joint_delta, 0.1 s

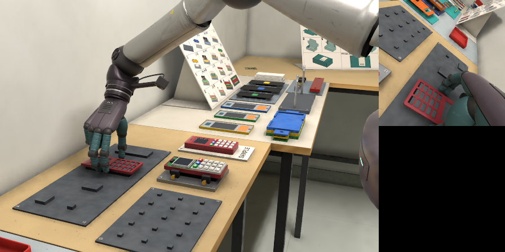R joints 10 72 -7 49 -135 -75 59, 664 -28 21, 0 1 -100, 0 100 1, 66, tips 15 6 125, 24 87 126, 6 88 125, -10 40 66, -21 39 60. Torso joints 684. Base. Camera 195 695 385, 35 -88 -31, -93 -37 1

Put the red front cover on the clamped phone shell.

R500500500500500500500495t500503500i500496500m500495500r500500500l500500500
